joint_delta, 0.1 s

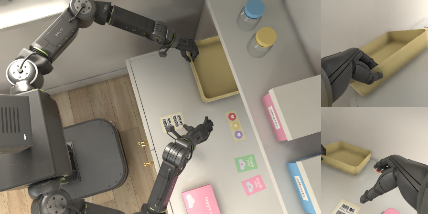R joints 51 36 -48 106 42 -62 63, 594 -68 124, 13 51 -85, 99 0 15, 76, tips 13 -5 105, 18 83 106, 3 83 105, -11 83 102, -23 82 89. L joints 82 47 -103 75 -84 13 -165, 677 213 42, 21 -38 -90, -93 20 -30, 0, tips 17 -29 105, 22 -41 105, 3 -41 103, -10 -39 103, -23 -41 92. Torso joints 644. Camera 409 -207 1203, 7 21 -97, 96 -28 0

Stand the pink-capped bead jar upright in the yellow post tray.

R451602550579557473541501t500500500i500500500m500500500r500500500l500501499 L498500503499503498494501t494479492i494511495m500500500r500499500l500500500
